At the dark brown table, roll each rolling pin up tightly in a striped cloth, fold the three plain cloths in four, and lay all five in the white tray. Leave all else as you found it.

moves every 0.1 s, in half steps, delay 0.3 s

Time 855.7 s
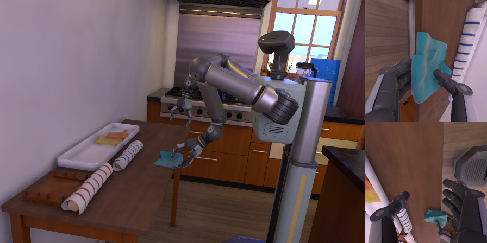C516 R505601615479598494597520484070t500455645i523543646m500543646r477543647e568511671 L505632545429569510431428510027t500523645i523478647m500478647r477478647e524518521

Lt500494500i500505500m500505500r500505500
L504500499t500494500i500505500m500505500r500505500
L506502497t500494500i500505500m500505500r500505500
L506502497t500494500i500505500m500506500r500505500
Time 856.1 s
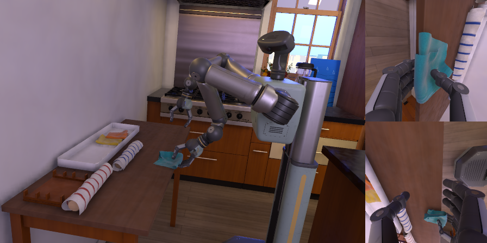C516 R505601615479598494597520484070t500455645i523543646m500543646r477543647e568511671 L506632545429569510431428510015t500517645i523483647m500484647r477483647e524518522

L506502499t500494500i500505500m500506500r500505500
L506502499t500494500i500505500m500506500r500505500
Lt500494500i500506500m500506500r500505500
Lt500493499i500506500m500507499r500505500
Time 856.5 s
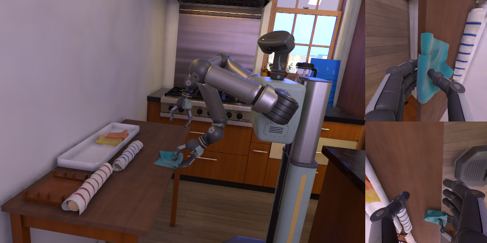C516 R505601615479598494597520484070t500455645i523543646m500543646r477543647e568511671 L507633545429569510431428510003t500511645i523489647m500490647r477489647e524519523

Lt500498499i500503500m500509499r500506500
Li500501499m500504498r500506499
Lt500493497i500504498m500506497r500502499
Lt500489496i500505498m500507497r500503498
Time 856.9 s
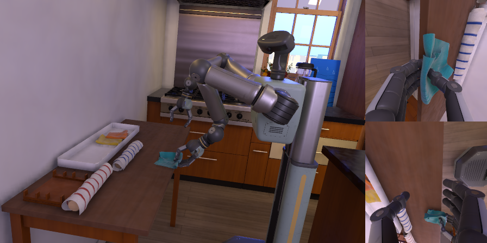C516 R505601615479598494597520484070t500455645i523543646m500543646r477543647e568511671 L507633545429569510431428510001t500509647i523493648m500491649r477493647e524520524

Lt500488496m500508497r500504498
hold
hold
hold
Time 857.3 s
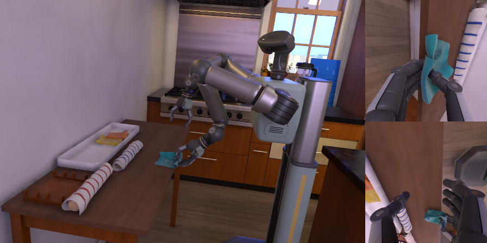C516 R505601615479598494597520484070t500455645i523543646m500543646r477543647e568511671 L507633545429569510431428510001t500509647i523494647m500490649r477495647e524520524

L496488497501500496500
L492476497499500492500
L490468499499500492500i500505498
L492470501499500492500e494472437
L494470501499500492500t500489495i500503499m500511496e489486428
L492468501499500492500r500503499e493484430
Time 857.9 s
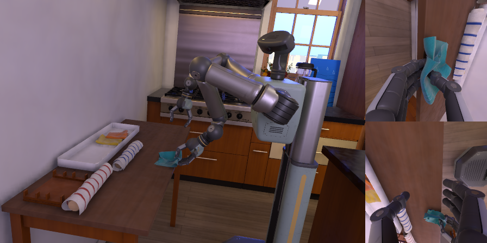C516 R505601615479598494597520484070t500455645i523543646m500543646r477543647e568511671 L506630545432572509428431511001t500508647i523496646m500489649r477496647e523514515

L490468499499502492500t500488494i500503499m500512495r500504498
L490468501499500492500t500487494
L490468501499500490500
L488466500500500488500
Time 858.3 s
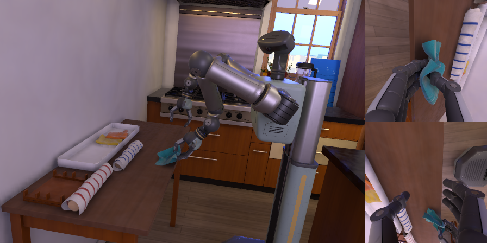C516 R505601615479598494597520484070t500455645i523543646m500543646r477543647e568511672 L504624546437577509424436511001t500508647i523498646m500489649r477496647e522509502

L484464500500500488500
L484464502498500488500
L484462502498500488500
L481462504500500488500
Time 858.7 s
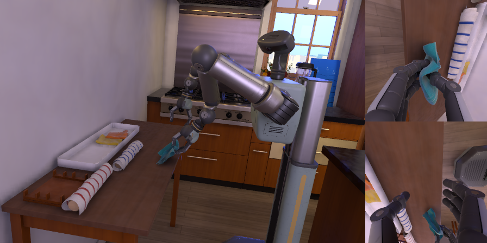C516 R505601615479598494597520484070t500455645i523543646m500543646r477543647e568511672 L501617546443582508419443512001t500507646i523499645m500489649r477497646e525504491

L482466502500500488500e514484474
L480468501498500488500
L477466503498500488500
L477468505498502488500
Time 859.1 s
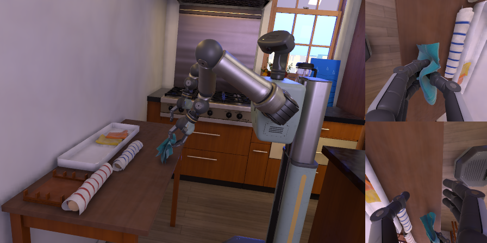C516 R505601614479598494597520484070t500455645i523543646m500543646r477543647e568511672 L497609547451587507414451512001t500507646i523499645m500489649r477497646e528500484

L475470505495510491500
L473472502493520493500
L471472504491524493500
L467470506491524495500
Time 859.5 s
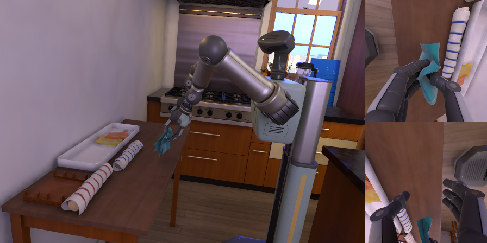C516 R505601614479598494597520484070t500455645i523543646m500543646r477543647e568511671 L492603548460591506410459515001t500507646i523499645m500489649r477497646e530498481

L465470507491526495500
L465472507489526492500
L462474509489526494500
L462476509491526495500
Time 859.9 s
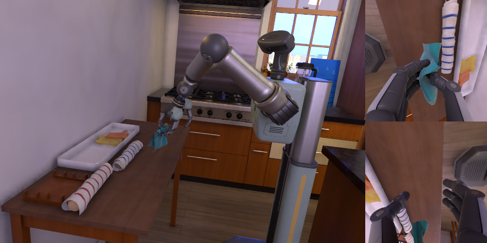C516 R505601614479598495597520484070t500455645i523543646m500543646r477543647e568511671 L485597549466594507412466534001t500507646i523499645m500489649r477497646e531496481

L464478509491524495500e499494534
L464482509491524495500e498496542
L464488509491524493500e496502542
L466492510491526495500e492510541
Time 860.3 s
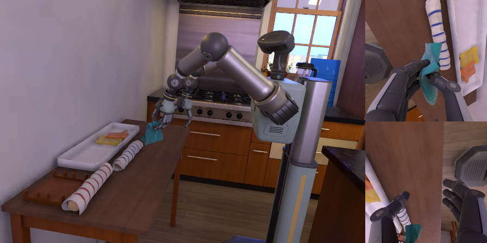C516 R505601614479598495597520484070t500455645i523543646m500543646r477543647e568511671 L477591552472596505419474553001t500507646i523499645m500488649r477497646e531495487

L466496510492526497500e490516533
L469498508496526499500e485522522
L471498506496526501500e487520518
L473498506496526503500e487520518
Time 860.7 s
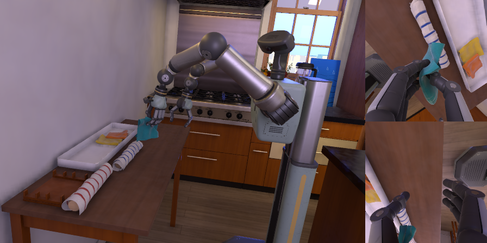C516 R505601615479598495597520484070t500455645i523543646m500543646r477543647e568511671 L469589554477597503430481569001t500507646i523499645m500488649r477497646e530496495

L471498508496528503500e485524520
L470500510496528501500
L472500510498526502500
L472498510498526502500
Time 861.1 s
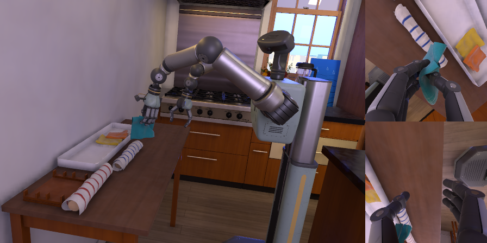C516 R505601614479598495597520484070t500455645i523543646m500543646r477543647e568511672 L462589556478597505446484582001t500507646i523499645m500488649r477497646e527500498

L472496510496528501500e488526529
L472498510496528501500e486534528
L473500508496526501500e488532531
L474498511496526501500e493526535
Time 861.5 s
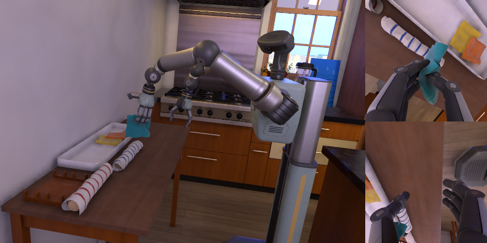C516 R505601615479598494597520484070t500455645i523543646m500543646r477543647e568511672 L455589559478597507464486592001t500507646i523499645m500488649r477497646e526503504

L474498511496526503500e495526540
L474500511496526501500e496532542
L475500509496528501500e494538546
L475498509498528502500e496540548
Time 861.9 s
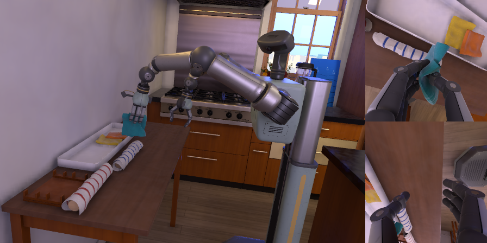C516 R505601614479598494597520484070t500455645i523543646m500543646r477543647e568511672 L448589562479597508484489598001t500507646i523499645m500488649r477497646e524508510

L476500511498526502500
L479500509496524501500
L489498507498516502500
hold
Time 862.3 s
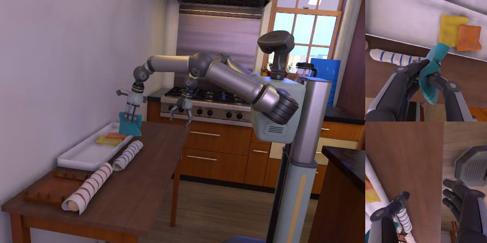C516 R505601615479598494597520484070t500455645i523543646m500543646r477543647e568511672 L442589565480598510505491599001t500506646i523499645m500488649r477497646e524516520

L503498494
hold
hold
hold
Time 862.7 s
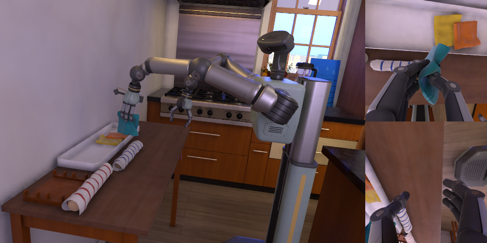C516 R505601615479598494597520484070t500455645i523543646m500543646r477543647e568511672 L440589567481598510515493599000t500506646i523499645m500488649r477497646e524518523

hold
hold
hold
hold
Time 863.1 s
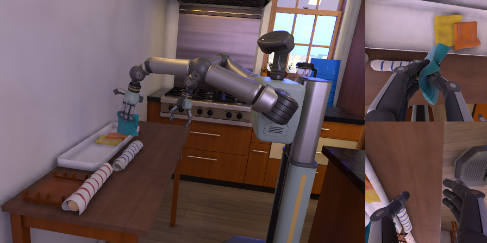C516 R505601615479598494597520484070t500455645i523543646m500543646r477543647e568511672 L439589567480598510514493599000t500506646i523499645m500488649r477497646e524518523

hold
B500499500
B502493500
B504485500
B507475501
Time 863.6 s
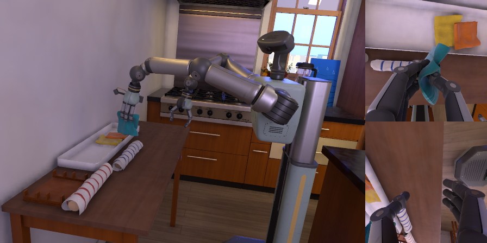C516 R505601615479598494597520484070t500455645i523543646m500543646r477543647e568511672 L439589567480598510514493599000t500506646i523499645m500488649r477497646e524518523

B509467500
B511459500
B513452500
B515447501
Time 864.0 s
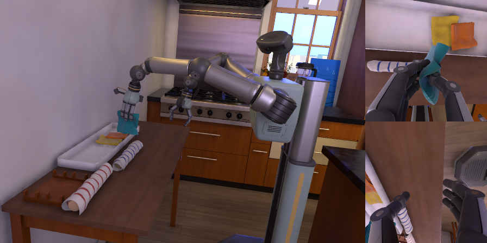C516 R504601622479598495597520485070t500455645i523543646m500543646r477543647e567511682 L438589574480598510514492599000t500506646i523499645m500488649r477497646e523518533

B516442501
B517439501
B517436500
B517436500
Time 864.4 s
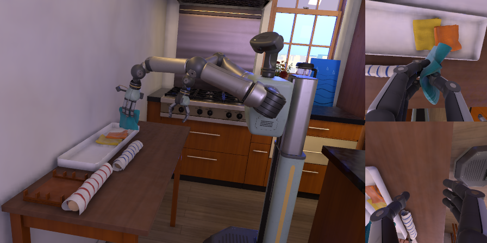C516 R501601645479598495597520485070t500455645i523543646m500543646r477543647e564511705 L436589597480598510514493599000t500506646i523499645m500488649r477497646e520518557

B518435500
B518438501
B517440501
B515444501
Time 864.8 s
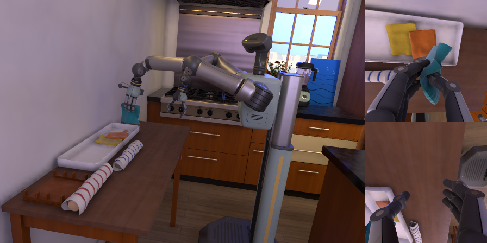C516 R498601674479598494597520485070t500455645i523543646m500543646r477543647e560511734 L432589626480598510514493599000t500506646i523499645m500488649r477497646e517518586

B514449500
B512457500
B510463500
B508471501
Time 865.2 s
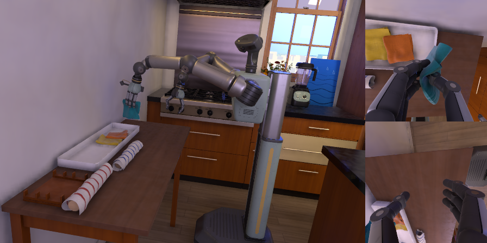C516 R494601700479598494597520485070t500455645i523543646m500543646r477543647e556511760 L428589652480598510514493599000t500506646i523499645m500488649r477497646e513518611

B506479500
B503488500
hold
hold
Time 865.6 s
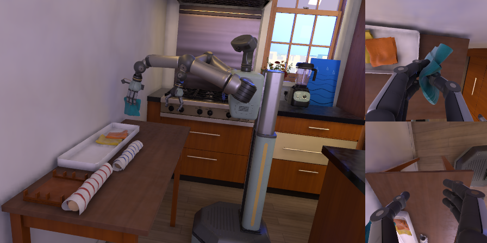C516 R492601716479598494597520485070t500455645i523543646m500543646r477543647e554511773 L426589667480598510514493599000t500506646i523499645m500488649r477497646e511518625

hold
hold
hold
hold
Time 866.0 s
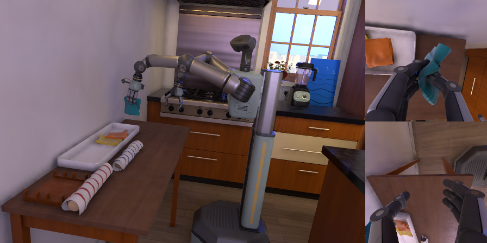C516 R492601717479598494597520485070t500455645i523543646m500543646r477543647e554511774 L426589669480598510514493599000t500506646i523499645m500488649r477497646e511518626

hold
hold
hold
hold
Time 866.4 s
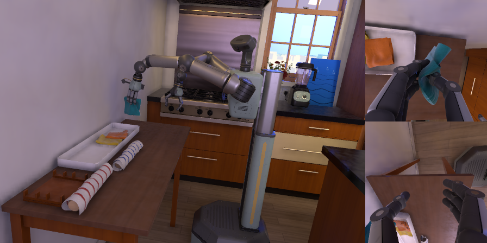C516 R492601718479598494597520485070t500455645i523543646m500543646r477543647e554511775 L426589669480598510514493599000t500506646i523499645m500488649r477497646e512518626

hold
L504512499502506500500
L503526496502512502500
L501530494502514502500
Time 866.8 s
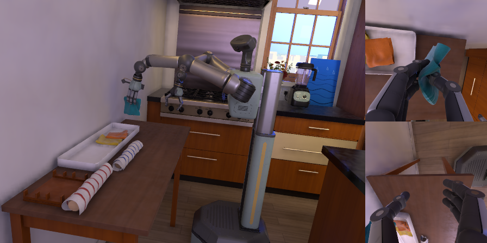C516 R492601717479598494597520485070t500455645i523543646m500543646r477543647e554511775 L426589669480598510514493599000t500506646i523499645m500488649r477497646e512518626

L501528494502514502500
L503526494502514500500
L503524494502514500500
L503524494504512503500e489522490
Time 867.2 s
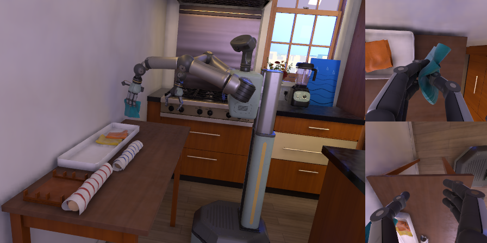C516 R492601717479598494597520485070t500455645i523543646m500543646r477543647e554511775 L426595669480597512522492597000t500506646i523499645m500488649r477497646e510519622

L503524492504512503500e488524484
L502520488506508501500
L502518486506504499500
L500516482508500499500
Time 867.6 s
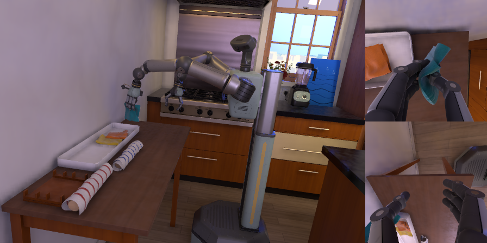C516 R492601717479598494597520485070t500455645i523543646m500543646r477543647e554511775 L426601668481597516532491594000t500506646i523499645m500488649r477497646e507522618

L501516480508500499500
L499516474508500499500
L501516474508500499500
L501514474508500499500
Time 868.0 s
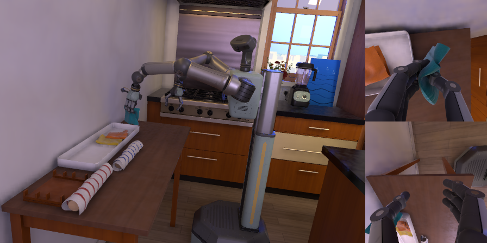C516 R492601717479598494597520485070t500455645i523543646m500543646r477543647e554511775 L425605666482596521534486593000t500506646i523499645m500488649r477497646e505523611

L499512474508500499500
L499510476508500499500
L499512474508500499500
L500512472
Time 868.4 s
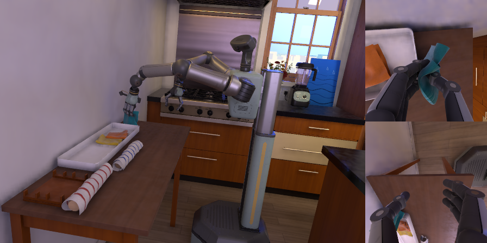C516 R492601717479598494597520485070t500455645i523543646m500543646r477543647e554511775 L425609661483595527534480592000t500506646i523499645m500488649r477497646e504525602

L498512471506500501500
L500510472506500501500
L500510470506500499500
L498510471506500499500
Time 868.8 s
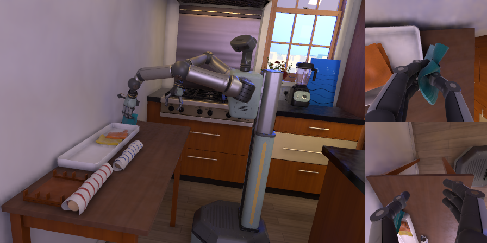C516 R492601717479598494597520485070t500455645i523543646m500543646r477543647e554511775 L424612655484594531534476591000t500506646i523499645m500488649r477497646e503527595

L498510471506500499500
L500510472
L499512474504500501500
L500512472506500501500
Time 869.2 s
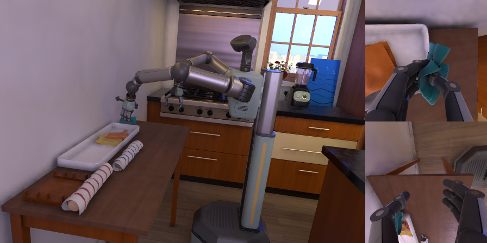C516 R492601717479598494597520485070t500455645i523543646m500543646r477543647e554511775 L423615649484592535534471590000t500506646i523499645m500488649r477497646e503529589

L499510474
L500506482502500498500
hold
L502498500
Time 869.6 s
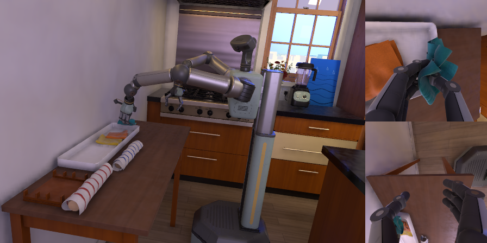C516 R492601717479598494597520485070t500455645i523543646m500543646r477543647e554511775 L422617643484591539534468589000t500506646i523499645m500488649r477497646e503531584

hold
hold
hold
hold
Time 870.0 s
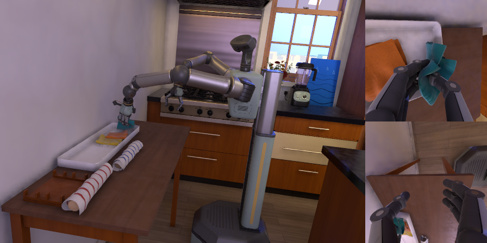C516 R492601717479598494597520485070t500455645i523543646m500543646r477543647e554511775 L422618642485591539534467588000t500506646i523499645m500488649r477497646e503531584

hold
L497502492502498502500
L492508483504496503500
L491510479504496501500
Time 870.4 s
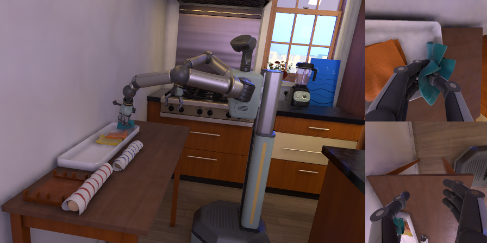C516 R492601717479598494597520485070t500455645i523543646m500543646r477543647e554511775 L422618642485591539533467588000t500506646i523499645m500488649r477497646e503531584

L489508478504496501500
L493508479504496503500
L497508479504496503500
L499510480504498501500
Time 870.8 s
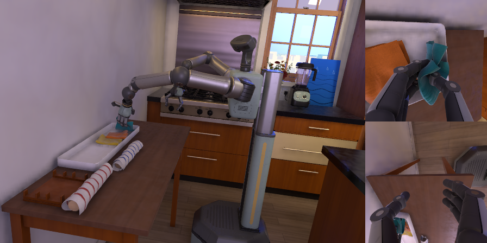C516 R492601717479598494597520485070t500455645i523543646m500543646r477543647e554511775 L420620639484590541532466588000t500506646i523499645m500488649r477497646e503534582

L499510478
L499512478502498500500
L499510480
L500508482502500500500
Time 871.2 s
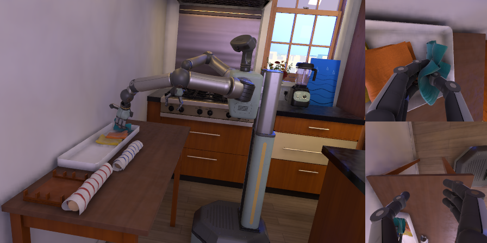C516 R492601717479598494597520485070t500455645i523543646m500543646r477543647e554511775 L418622635482589543530464588000t500506646i523499645m500488649r477497646e504536578

L502508486
L502506488
L501504490
L501502492
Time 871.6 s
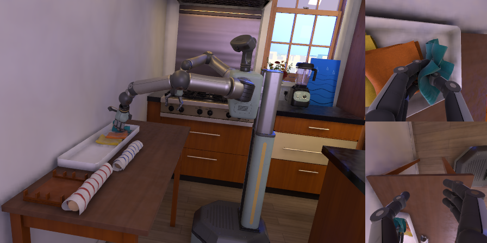C516 R492601717479598494597520485070t500455645i523543646m500543646r477543647e554511775 L418625630482588544530462588000t500506646i523499645m500488649r477497646e504538576

L503502494
hold
hold
hold
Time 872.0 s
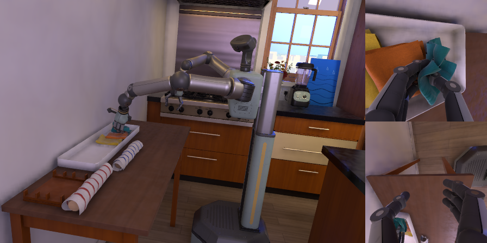C516 R492601717479598494597520485070t500455645i523543646m500543646r477543647e554511775 L417626629482588544530462588000t500506646i523499645m500488649r477497646e504538576

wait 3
L504496503
hold
L502498500
hold
hold
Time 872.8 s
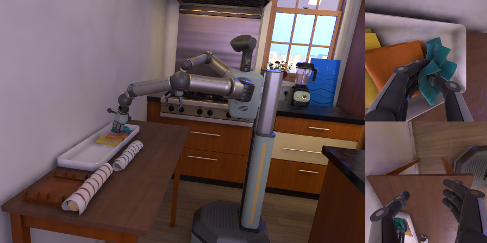C516 R492601717479598494597520485070t500455645i523543646m500543646r477543647e554511775 L418626629482588544530462588000t500506646i523499645m500488649r477497646e504538576

hold
L505498505502500500500
L507500511
L506500513502500500500
L504500515502500498500
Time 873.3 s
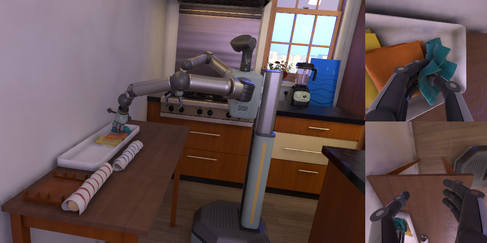C516 R492601717479598494597520485070t500455645i523543646m500543646r477543647e554511775 L418626629482588544530462588000t500506646i523499645m500488649r477497646e504538576

L504500515502500498500
L506500513502500500500
L507500511502500500500
L505500511504500501500
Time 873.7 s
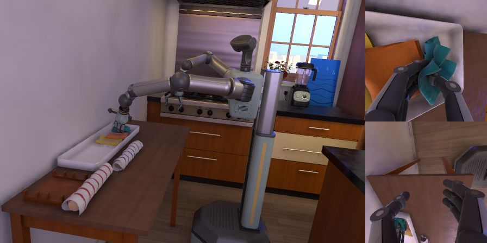C516 R492601717479598494597520485070t500455645i523543646m500543646r477543647e554511775 L418627632482587546529460587000t500506646i523499645m500488649r477497646e503539577

L505500509
L504500503
hold
hold
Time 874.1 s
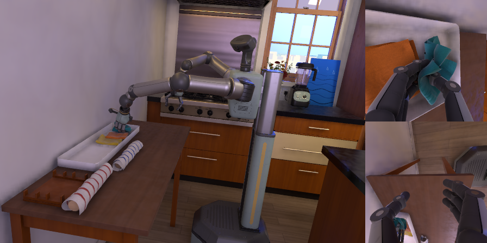C516 R492601717479598494597520485070t500455645i523543646m500543646r477543647e554511775 L419627635482586547529459586000t500506646i523499645m500488649r477497646e504540577

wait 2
Lt500491495i500500499m500512495r500501499
L502498498t500502498i500490501m500502497r500492501
Lt500517499i500483501m500489497r500480501
Lt500524500i500478502m500485498
Lt500523500i500481501m500483499r500482500
Lt500514500i500485501r500487500
